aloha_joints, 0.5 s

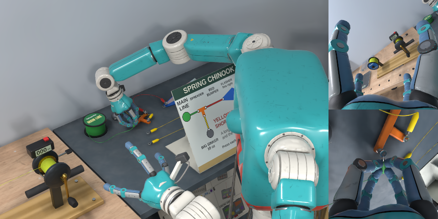R joints 66 49 -84 50 101 -92 -122, 475 -410 33, -43 0 -91, -63 72 30, 8, tips 0 -9 121, 12 0 122, 0 12 122, -11 0 122. L joints 6 56 33 130 -75 56 -103, 394 322 431, 66 -75 -7, -74 -67 5, 126, tips 0 73 123, 73 0 123, 0 -73 123, -73 0 123. Torso joints 533. Base. Camera 278 1261 1258, 4 -82 -57, -100 -3 -3
[0.102, 0.969, 0.571, 2.267, -1.307, 0.981, -1.791, 1.00, 0.000, 0.073, 0.123, 0.073, 0.000, 0.123, 0.000, -0.073, 0.123, -0.073, 0.000, 0.123, 1.156, 0.847, -1.457, 0.871, 1.768, -1.601, -2.129, 0.06, 0.000, -0.009, 0.121, 0.012, 0.000, 0.122, 0.000, 0.012, 0.122, -0.011, 0.000, 0.122, 0.533, 0.000, 0.000, 0.000]

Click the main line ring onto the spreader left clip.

[0.103, 0.969, 0.570, 2.267, -1.308, 0.980, -1.790, 1.00, 0.000, 0.073, 0.123, 0.073, 0.000, 0.123, 0.000, -0.073, 0.123, -0.073, 0.000, 0.123, 1.142, 0.822, -1.456, 0.834, 1.759, -1.588, -2.146, 0.00, 0.000, 0.006, 0.112, -0.011, 0.000, 0.106, 0.000, -0.012, 0.105, 0.013, 0.000, 0.105, 0.533, 0.000, 0.000, 0.000]
